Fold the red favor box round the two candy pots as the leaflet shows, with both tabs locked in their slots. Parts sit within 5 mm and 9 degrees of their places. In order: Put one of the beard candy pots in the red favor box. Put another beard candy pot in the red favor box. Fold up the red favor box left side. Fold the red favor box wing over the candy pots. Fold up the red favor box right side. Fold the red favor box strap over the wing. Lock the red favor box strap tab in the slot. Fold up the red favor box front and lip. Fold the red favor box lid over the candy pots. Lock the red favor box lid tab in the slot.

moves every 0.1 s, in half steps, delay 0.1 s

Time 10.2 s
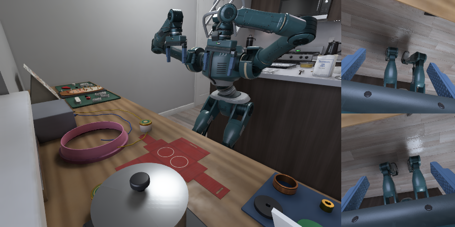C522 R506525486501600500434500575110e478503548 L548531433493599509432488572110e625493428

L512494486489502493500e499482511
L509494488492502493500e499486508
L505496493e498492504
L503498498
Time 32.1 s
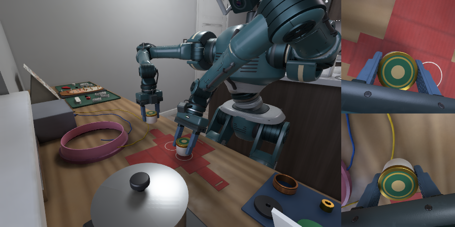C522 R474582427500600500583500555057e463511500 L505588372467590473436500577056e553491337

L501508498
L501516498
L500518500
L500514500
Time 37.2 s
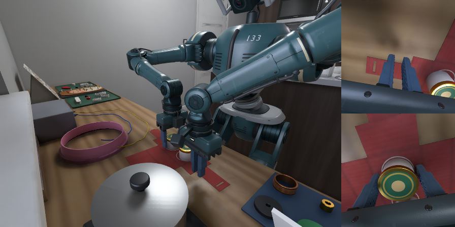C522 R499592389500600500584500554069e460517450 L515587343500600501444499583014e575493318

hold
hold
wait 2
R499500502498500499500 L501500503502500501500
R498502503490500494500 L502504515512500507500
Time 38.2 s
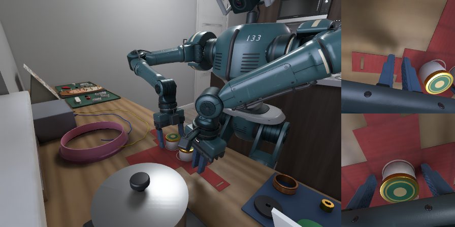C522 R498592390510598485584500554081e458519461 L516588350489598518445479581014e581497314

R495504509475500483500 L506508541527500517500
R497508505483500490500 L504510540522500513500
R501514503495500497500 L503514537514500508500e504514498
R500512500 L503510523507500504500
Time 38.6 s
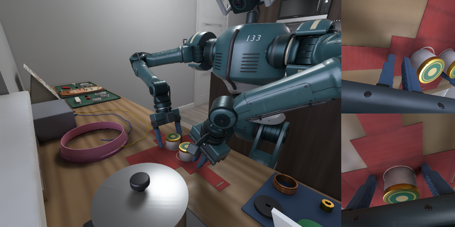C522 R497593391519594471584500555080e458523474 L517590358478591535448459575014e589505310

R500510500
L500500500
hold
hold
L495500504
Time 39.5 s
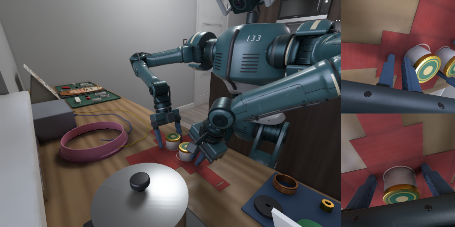C522 R497593391519594471584500555080e458523475 L516591362476590536449457574014e586505311

L492500509
L494500506
L499500502
L508498491
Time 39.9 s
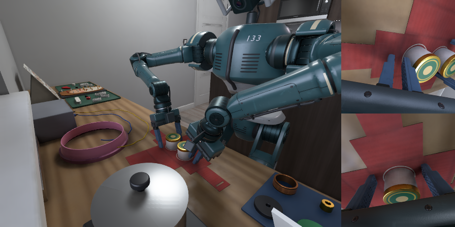C522 R497593391519594471584500555080e458523475 L514591364476590536449457574014e585505312

L514494476498500499500
L509488461491500492500
L501484452479500485500
L496482449472500481500
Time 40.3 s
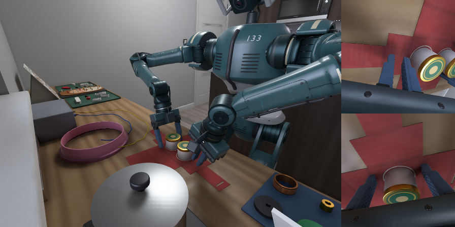C522 R497593391519594471584500555080e458523475 L517589358479593531447463576014e587503311

L495482446472500481500
L496486449472500481500
L496490453471500482500
L497498463476500486500e466476521
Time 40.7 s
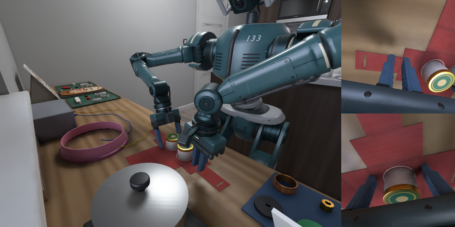C522 R497593391519594471584500555080e458523475 L516586347493599511444487582014e581496314

L498504473483500490500e474484517
L498504485
L499502495497500498500
hold
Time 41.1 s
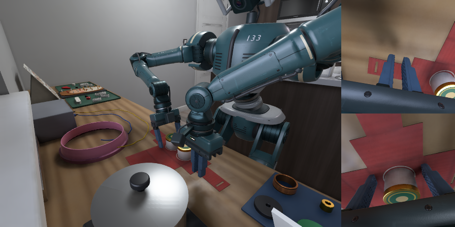C522 R497593391519594471584500555080e458523475 L515586342500600501443499582014e575492318

hold
L495516509501502498500
L491532518
L492538516
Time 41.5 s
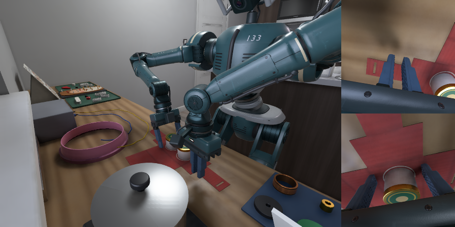C522 R497593391519594471584500555080e458523475 L515588343501600500444500583014e574493318

L495532509e487526502
L496524502e495530497
L496516502e500522496
L495508504e498512499
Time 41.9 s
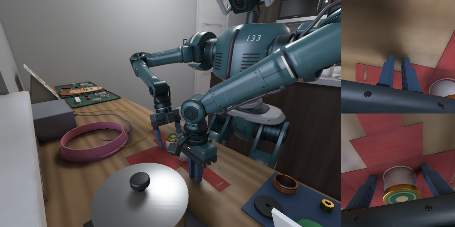C522 R497593391519594471584500555080e458523475 L514594345501600500444500583013e571499319

L494508506
L492508509
L491506511
L491502511
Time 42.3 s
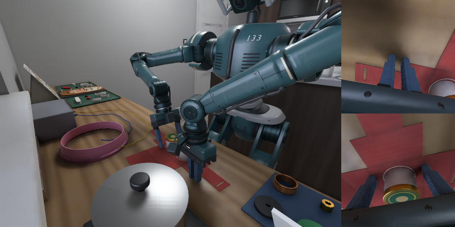C522 R497593391519594471584500555080e458523474 L514594346501600500444501583013e571500319

L496496507
L497488505
L495480509503500502500
L493476512505500503500
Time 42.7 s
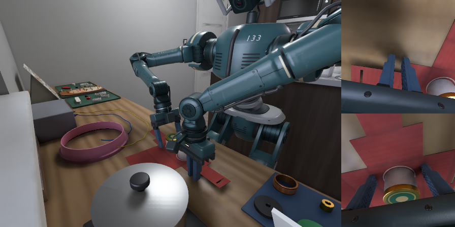C522 R497593391519594471584500555080e458523475 L513593346501600500444501583013e570500319

L492476514508502502500
L488478516511502502500
L485480521513500501500
L482484526514498499500
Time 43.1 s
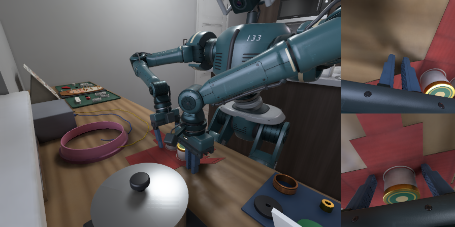C522 R497593391519594471584500555081e458523475 L512587348500600505444496583013e572498318

L481488528517498499500
L481494528521500501500
L483498525520498502500
L488500516512498503500
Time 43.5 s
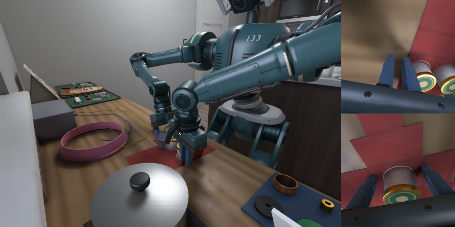C522 R497593391519594471584500555081e458523475 L508585354500598519444485581014e571500318

L499500502505500503500
L518504474511500509500
L536508449519498514503
L543504437522496518500
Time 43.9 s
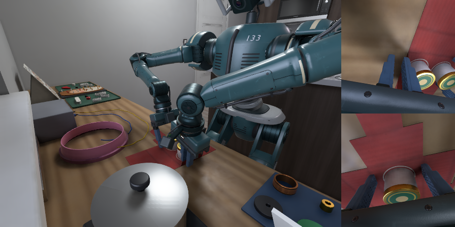C522 R497593391519594471584500555081e458523475 L510585351495596527444475579014e575503316

L543496437520498521504e602520466
L541488440514500520500e593510477
L538484446509498517503
L530486455504500512500
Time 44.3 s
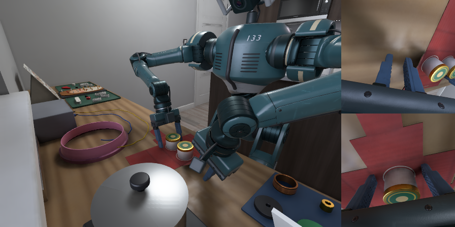C522 R497593391519594471584500555081e458523475 L519584338480590538448458574023e597508308

L522492467502500508500
L510496483
hold
hold
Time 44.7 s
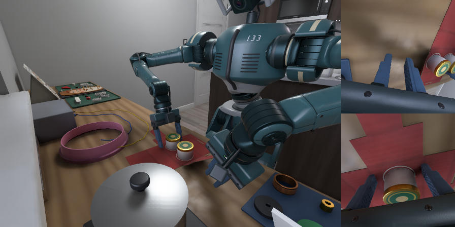C522 R497593391519594471584500555081e458523475 L523582332475589539450454573023e608509307

hold
L512494519
L522486537500500500503
L512482542502500501500
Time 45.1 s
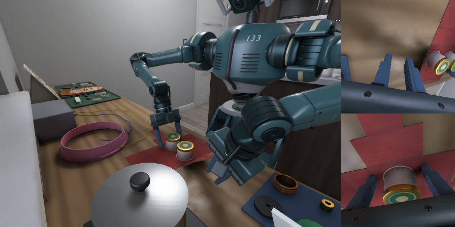C522 R497593391519594471584500555081e458523475 L525581335475589539450454573023e608508307

L493482543505500503514
L476484547509500505500e481496500
L470490550512500507515e471500501
L464496555512500507500
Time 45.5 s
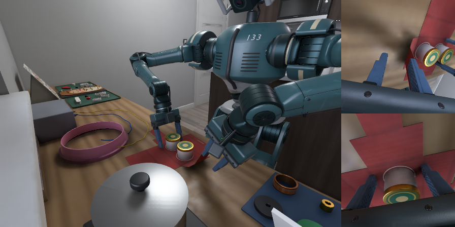C522 R497593391519594471584500555081e458522474 L523576344472586542451449571041e609507307

L460502558510500506513
L460506558510500506500
L463514557510500506506
L464520551507500504500e456514506
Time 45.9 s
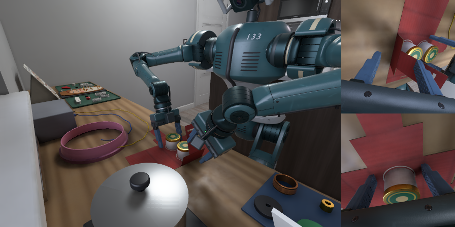C522 R497593391519594471584500555081e458522474 L514577357468581549454442567063e601509308

L469522544503500502495e453506509
L478522533497500498500
L486520519492500498495
L492514509495500497500
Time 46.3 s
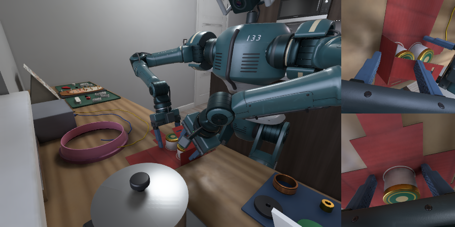C522 R497593391519594471584500555081e458523475 L508582366468581549454441567056e590511309

hold
hold
hold
hold
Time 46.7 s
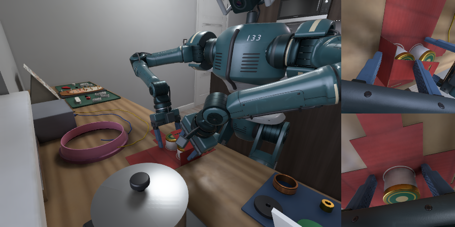C522 R497593391519594471584500555081e458523474 L508583366469582548453443567056e588510310

hold
L500504500491500495495
L498506499485500491500
L497506501483500490500
R498506503 L498506499483500490495
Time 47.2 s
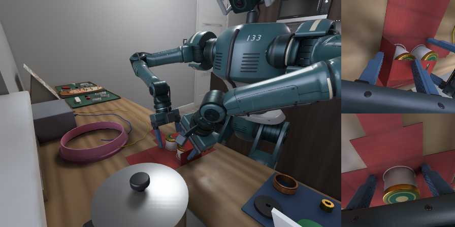C522 R497593391519594471584500555081e458523474 L508584367472585544452448571051e585508311

R489480519502496501500 L498508499
R476454537501490503497 L499508502497500498497
R472450535501478505500e499460539
R476464525502466508495
